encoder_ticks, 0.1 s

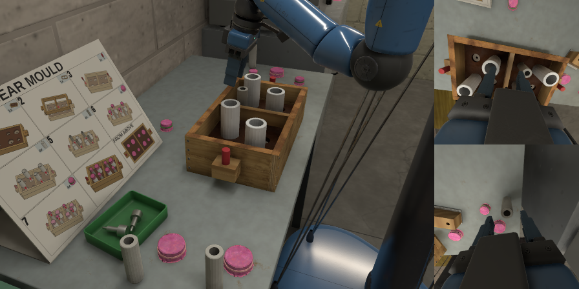R joints 31 23 69 0 -92 -40, 502 -474 124, 0 0 -100, 14 -99 0, 59. L joints -29 -5 117 -5 -102 28, 401 61 193, 20 -1 -98, 0 -100 1, 47. Torso joints 828. Base. Camera 128 869 555, 30 -77 -55, -93 -37 0
2406,2308,2838,2048,1000,1596,59,1718,1996,3374,1988,890,2363,47,828,0,0,2048

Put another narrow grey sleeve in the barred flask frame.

2406,2309,2837,2048,1001,1596,59,1826,1968,3400,2010,883,2262,47,828,0,0,2048
